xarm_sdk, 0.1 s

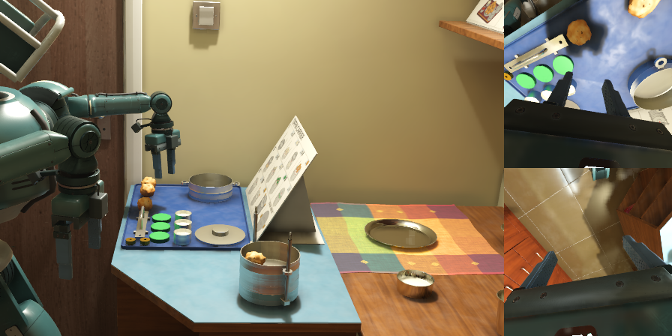R 332 -259 274, 1 1 -100, 0 100 1, 110. L 210 635 128, 9 -5 -99, 38 93 -2, 50. Base. Camera 786 -1288 797, -15 94 -31, 98 18 5
right.set_servo_cartesian([332.2, -259.2, 274.3, 179.6, 0.3, -180.0])
right.set_gripper_position(850)
left.set_servo_cartesian([210.1, 634.8, 128.3, -179.1, 6.1, 157.9])
left.set_gripper_position(387)
base.move(0.0, 0.0, 0.0)

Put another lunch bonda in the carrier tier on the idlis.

right.set_servo_cartesian([332.4, -259.1, 274.6, 179.6, 0.3, -180.0])
left.set_servo_cartesian([176.6, 677.2, 117.3, -179.7, 7.4, 156.8])
base.move(-0.3, 0.0, 0.0)
